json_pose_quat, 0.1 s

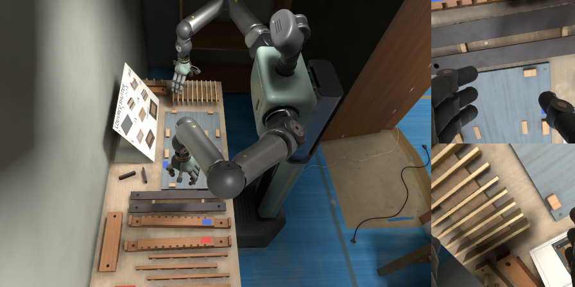R 420 -365 155, -1 0 -100, 50 87 0, 126, tips 0 -75 145, 23 74 147, 0 74 147, -23 74 147. L 416 223 190, -2 0 -100, 97 -23 -2, 62, tips 0 46 145, 23 -34 147, 0 -34 147, -23 -34 147. Base. Camera 414 855 1289, -10 -58 -81, -99 5 9
{"right": {"position": [0.420, -0.365, 0.155], "rotation": [0.005, -0.258, -0.966, 0.001], "gripper": 0.126, "thumb": [0.000, -0.075, 0.145], "index": [0.023, 0.074, 0.147], "middle": [0.000, 0.074, 0.147], "ring": [-0.023, 0.074, 0.147]}, "left": {"position": [0.416, 0.223, 0.190], "rotation": [0.004, -0.784, -0.620, 0.007], "gripper": 0.062, "thumb": [0.000, 0.046, 0.145], "index": [0.023, -0.034, 0.147], "middle": [0.000, -0.034, 0.147], "ring": [-0.023, -0.034, 0.147]}, "base": [0.000, 0.000, 0.000]}

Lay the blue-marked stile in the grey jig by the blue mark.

{"left": {"position": [0.420, 0.242, 0.176], "rotation": [0.003, -0.700, -0.714, 0.008], "gripper": 0.052, "thumb": [0.000, 0.036, 0.145], "index": [0.023, -0.032, 0.147], "middle": [0.000, -0.032, 0.147], "ring": [-0.023, -0.032, 0.147]}}
